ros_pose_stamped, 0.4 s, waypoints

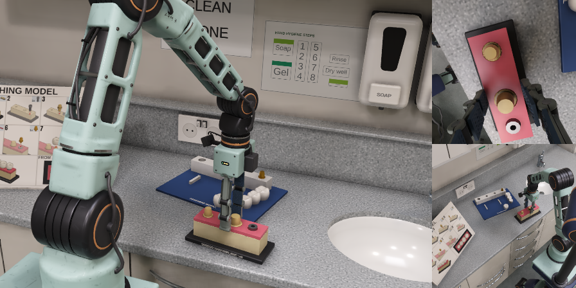R 409 -144 79, 0 0 -100, 99 -14 0, 51. Base. Camera -515 -394 639, 88 28 -37, 32 -95 4
pose: {position: {x: 0.4092, y: -0.1441, z: 0.0785}, orientation: {x: 0.755, y: 0.655, z: -0.002, w: 0.001}}
gripper: {position: 0.0511}
base: {forward: 0.0000, left: 0.0000, turn_left: 0.000}

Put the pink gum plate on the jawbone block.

pose: {position: {x: 0.4084, y: -0.1434, z: 0.0785}, orientation: {x: 0.755, y: 0.656, z: -0.002, w: 0.001}}
gripper: {position: 0.0643}
base: {forward: -0.0001, left: -0.0001, turn_left: 0.000}
